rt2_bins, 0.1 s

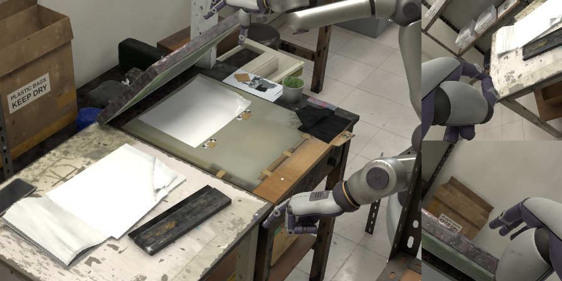R 578 -507 372, 31 -25 -92, 71 -58 40, 106, tips 17 -11 136, 28 114 137, 5 115 138, -18 115 134. L 478 229 256, 17 8 -98, -93 35 -13, 0, tips 36 -86 104, 29 -124 133, 5 -28 83, -11 -25 77. Camera 771 1292 1321, -7 -80 -60, -100 6 4

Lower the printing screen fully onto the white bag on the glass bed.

0 133 122 123 128 128 128 55 128 130 128 128 125 127 128 126 128 128 125 128 128 128 128 128 128 128 255 128 128 128 128 128 128 128 128 128 128 128 128
